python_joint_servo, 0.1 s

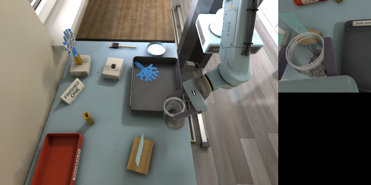R joints 42 48 30 91 -131 73 -69, 630 -393 182, 25 -88 -40, -97 -23 -11, 61. Torso joints 486. Base. Camera 865 -497 614, -51 0 -86, -2 100 1
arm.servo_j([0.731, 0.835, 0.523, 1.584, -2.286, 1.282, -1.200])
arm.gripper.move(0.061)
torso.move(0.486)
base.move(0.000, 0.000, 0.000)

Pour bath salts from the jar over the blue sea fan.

arm.servo_j([0.851, 0.770, 0.615, 1.663, -2.099, 1.270, -1.156])
arm.gripper.move(0.052)
